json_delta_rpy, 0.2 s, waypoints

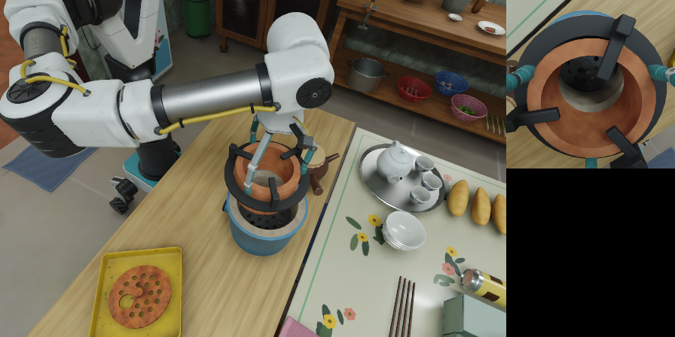R 609 -161 1023, -1 1 -100, -88 -47 0, 142, tips 0 -76 199, 67 40 200, -67 40 200. Camera 750 -540 1539, -26 55 -80, 84 53 9

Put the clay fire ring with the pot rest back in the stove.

{"arm": {"position": {"x": 17.6, "y": -1.4, "z": -9.0}, "rotation": {"roll": 0.0, "pitch": -0.8, "yaw": 0.0}, "grip": 0.73, "thumb": {"thumb_x": 0.0, "thumb_y": 44.4, "thumb_z": -0.1}, "index": {"index_x": -56.7, "index_y": -33.9, "index_z": -4.4}, "middle": {"middle_x": 56.8, "middle_y": -33.9, "middle_z": -4.4}}}
